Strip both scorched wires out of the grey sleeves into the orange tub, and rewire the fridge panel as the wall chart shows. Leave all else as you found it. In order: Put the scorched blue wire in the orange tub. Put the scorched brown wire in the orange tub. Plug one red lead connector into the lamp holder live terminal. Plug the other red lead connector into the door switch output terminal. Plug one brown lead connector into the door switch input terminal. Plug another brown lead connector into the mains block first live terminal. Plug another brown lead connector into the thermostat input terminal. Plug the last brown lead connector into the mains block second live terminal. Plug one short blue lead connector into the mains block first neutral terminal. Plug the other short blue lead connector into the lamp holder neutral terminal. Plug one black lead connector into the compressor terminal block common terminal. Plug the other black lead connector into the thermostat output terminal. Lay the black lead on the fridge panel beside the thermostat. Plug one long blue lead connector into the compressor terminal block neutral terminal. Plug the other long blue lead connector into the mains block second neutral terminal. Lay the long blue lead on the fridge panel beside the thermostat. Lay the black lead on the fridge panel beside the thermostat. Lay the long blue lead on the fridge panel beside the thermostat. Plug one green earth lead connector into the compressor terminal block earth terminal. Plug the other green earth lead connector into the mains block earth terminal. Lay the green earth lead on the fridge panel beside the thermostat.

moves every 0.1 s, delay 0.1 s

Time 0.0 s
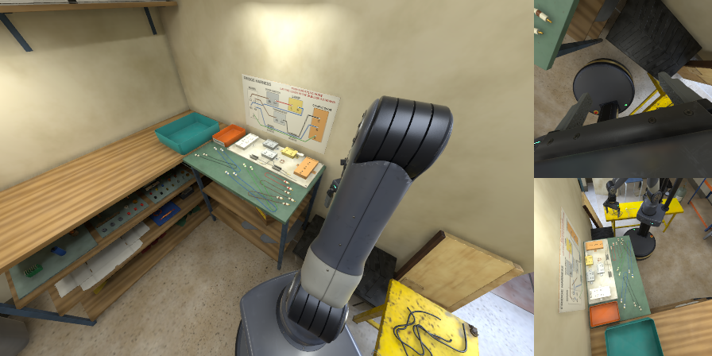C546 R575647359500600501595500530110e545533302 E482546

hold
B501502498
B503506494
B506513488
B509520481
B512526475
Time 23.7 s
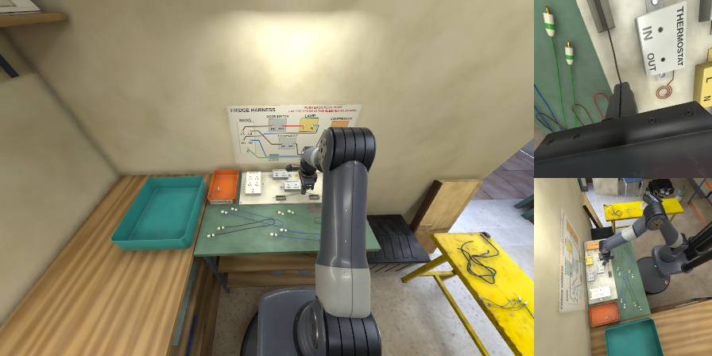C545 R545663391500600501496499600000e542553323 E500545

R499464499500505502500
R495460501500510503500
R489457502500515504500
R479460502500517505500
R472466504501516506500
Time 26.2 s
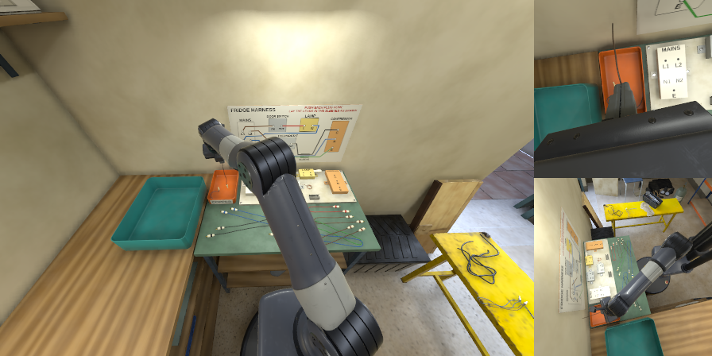C545 R446629407492590543599500517000e498558315 E500545

R489500501501501500500
R497499500
hold
R502499499500500501500
hold
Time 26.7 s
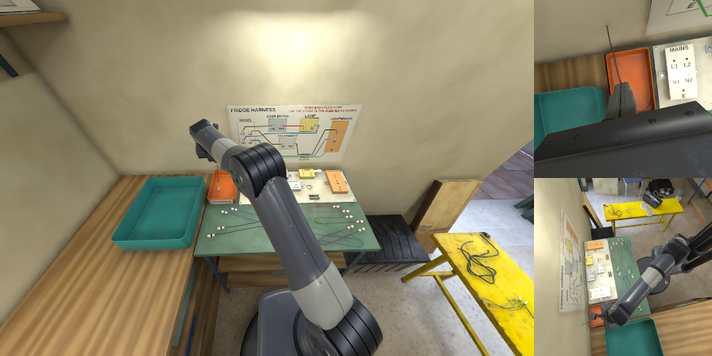C545 R443629408493590544599500516000e496560315 E500545

hold
hold
hold
hold
hold
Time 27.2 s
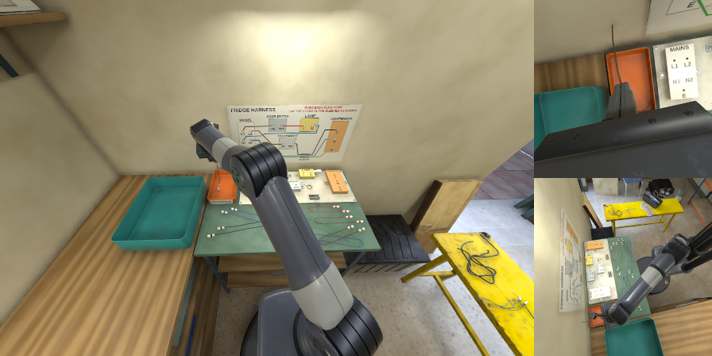C545 R443629408492590544599501516000e497560315 E500545

hold
hold
hold
hold
hold
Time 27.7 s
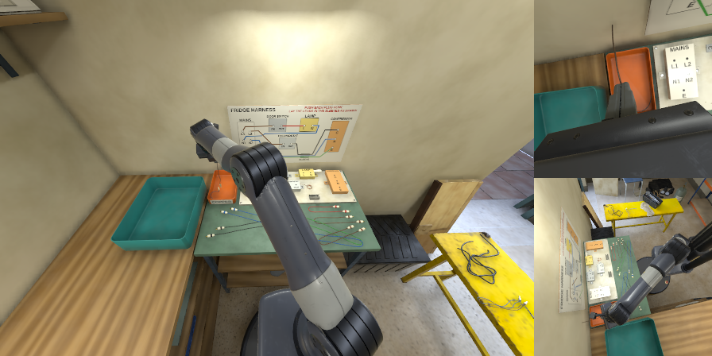C545 R443629408492590544599501516000e497560315 E500545

hold
hold
R501515499500502500500
R501532498499504500500
R502538496499504500500
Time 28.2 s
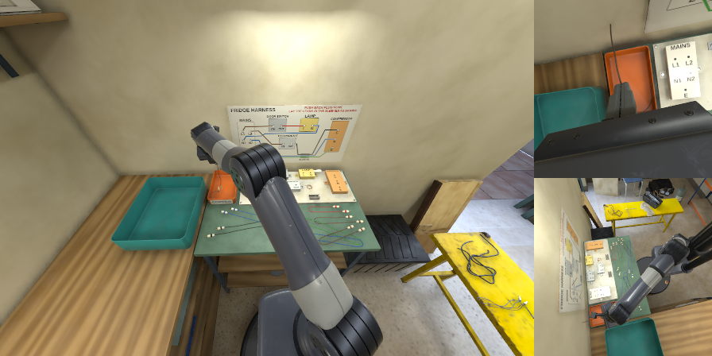C545 R443637408494590543599500513000e495562317 E500545

R504536493500504500500
R506536489500504500500
R507536486500505500500
R508535485500505500500
R509534485499504500500
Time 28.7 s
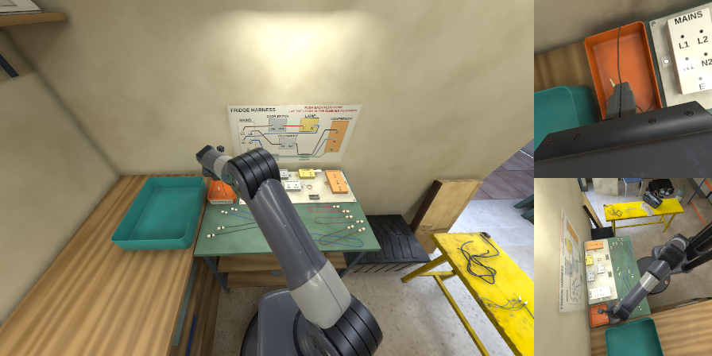C545 R445657402498590543600500504000e493565318 E500545

R509533486
R507532487500501500500
R504527490
R503522494
R502510498
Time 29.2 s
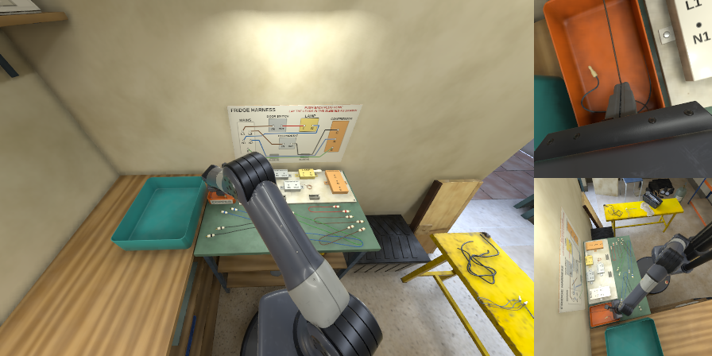C545 R448674397499590543600500502000e491569319 E500545

R501502499
hold
R501499499
hold
hold
